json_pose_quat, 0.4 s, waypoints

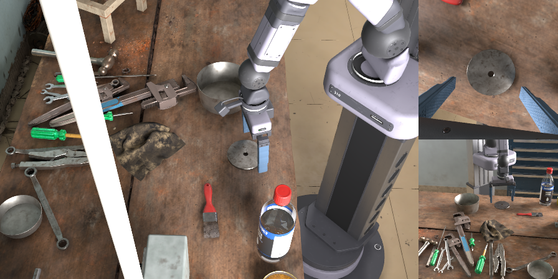R 328 -132 30, -6 4 -100, -50 -87 0, 128. Camera 998 410 1104, -43 -46 -77, -73 68 0
{"arm": {"position": [0.328, -0.132, 0.030], "rotation": [0.009, -0.965, 0.259, 0.036], "gripper": 0.128}}

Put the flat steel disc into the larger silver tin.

{"arm": {"position": [0.329, -0.132, 0.014], "rotation": [0.013, -0.966, 0.256, 0.034]}}
